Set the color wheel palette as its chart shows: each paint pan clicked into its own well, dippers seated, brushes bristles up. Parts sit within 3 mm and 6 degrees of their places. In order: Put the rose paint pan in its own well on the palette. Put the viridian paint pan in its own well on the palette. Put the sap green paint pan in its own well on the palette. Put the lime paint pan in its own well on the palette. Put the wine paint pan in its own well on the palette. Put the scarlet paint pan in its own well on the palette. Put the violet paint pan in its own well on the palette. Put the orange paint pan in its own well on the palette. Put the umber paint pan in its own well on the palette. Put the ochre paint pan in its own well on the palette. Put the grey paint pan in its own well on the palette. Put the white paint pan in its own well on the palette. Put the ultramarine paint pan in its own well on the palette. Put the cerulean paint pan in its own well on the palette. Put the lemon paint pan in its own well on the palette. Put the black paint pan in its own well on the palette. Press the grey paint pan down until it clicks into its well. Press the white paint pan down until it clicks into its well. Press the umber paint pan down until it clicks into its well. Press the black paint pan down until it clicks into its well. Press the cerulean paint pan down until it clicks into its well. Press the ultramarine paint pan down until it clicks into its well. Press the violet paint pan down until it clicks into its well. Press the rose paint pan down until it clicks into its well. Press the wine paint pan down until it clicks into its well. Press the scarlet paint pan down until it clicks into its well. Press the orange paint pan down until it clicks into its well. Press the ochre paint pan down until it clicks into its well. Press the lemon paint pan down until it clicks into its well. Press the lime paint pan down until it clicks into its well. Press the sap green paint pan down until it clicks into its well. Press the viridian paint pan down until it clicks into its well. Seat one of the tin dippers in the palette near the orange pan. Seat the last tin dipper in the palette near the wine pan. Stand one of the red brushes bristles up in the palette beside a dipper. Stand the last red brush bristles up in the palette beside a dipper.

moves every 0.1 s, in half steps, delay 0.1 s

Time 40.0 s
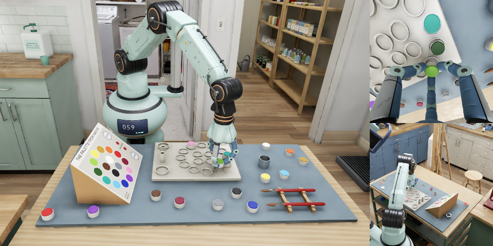C527 R535629433500600500555499416025t500480645i519510645m482510646e485522490

R498522500
R498524500
R500518500
R500510500
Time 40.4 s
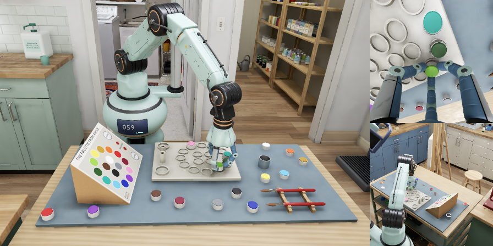C527 R534633433500600500555500416025t500480645i519510645m482510646e486524489

R500506500t500508497i489494495m510494495
Rt500503499i496498499m504498499
Rt500499500i501500500m499500500
Rt500497500i503502500m497501500
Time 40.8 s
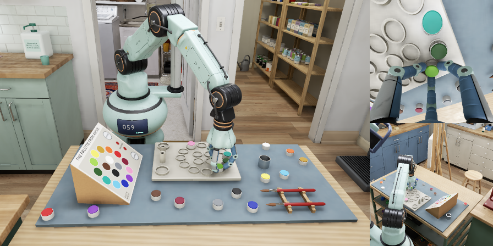C527 R534634433500600500555499416026t500480645i520511646m482511646e486525489

Rt500496500m497501500
Ri502501500
hold
Rt500498500i501501500m498502500
Rt500497501m497502501
Ri501501501
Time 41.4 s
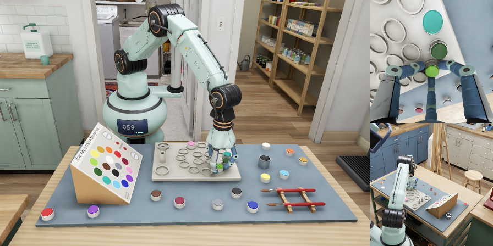C527 R534635433500600500555499416033t500475646i522512646m479512646e486525489

Ri501501501
hold
Rt500499500
R500498500t500497500i502502500m498501500
R498484498
R497470495i502501500
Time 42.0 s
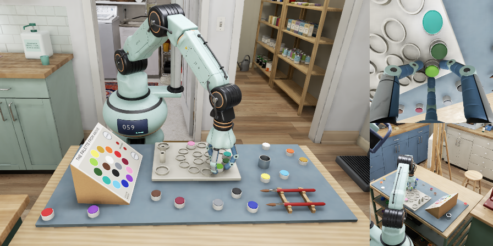C527 R534634433500600500555499416040t500472646i524514647m476514647e486524489

R482458481
R467454463
R452466443
R439484429
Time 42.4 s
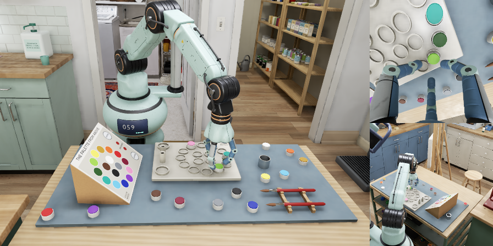C527 R532627430500600499555499416043t500470646i526515647m475515647e483521489

R434498424
R436504424500500502500
R438510426
R438514426
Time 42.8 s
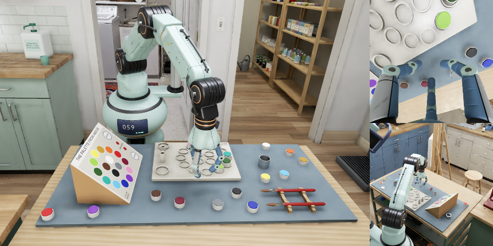C527 R517624413500600500555500416043t500470646i526515647m475515647e477526481

R439520431
R446524438
R464528456
R481528479
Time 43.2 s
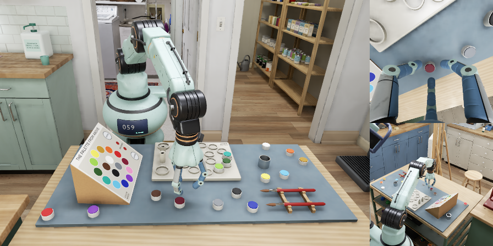C527 R505628398500600500555500416043t500470646i526515647m475515647e472537473

R495518493
hold
R500502500
hold
